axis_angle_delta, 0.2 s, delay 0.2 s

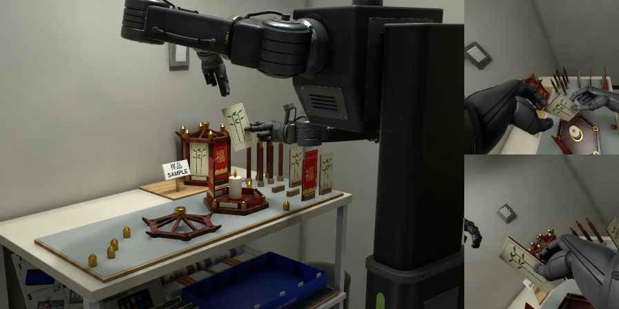R 525 -59 236, 69 72 -13, 72 -69 1, 0, tips 14 37 103, 19 49 104, 4 49 102, -8 34 55, -18 33 50. L 544 9 348, -18 -17 -97, -80 60 5, 23, tips 13 -22 105, 20 -57 105, 5 -57 106, -8 -34 55, -18 -33 50. Base. Camera -704 883 507, 79 -57 -22, -58 -81 0

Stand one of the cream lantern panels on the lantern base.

right position: -0.3 0.4 -0.1; rotation: -0.02 -0.98 -0.17 4.1; thumb: 0.1 1.3 -0.6; index: -0.1 -0.6 -0.2; middle: 0.0 -0.5 -0.2; ring: 0.0 0.0 0.1; little: 0.0 -0.1 0.0
left position: 0.7 -2.0 -0.4; rotation: -0.76 0.12 0.63 1.2; gripper: 2.3; thumb: 0.0 0.0 0.0; index: 0.0 0.0 0.0; middle: 0.0 0.0 0.0; ring: 0.0 0.0 0.0; little: 0.0 0.0 0.0
base: 0.0 0.0 0.0
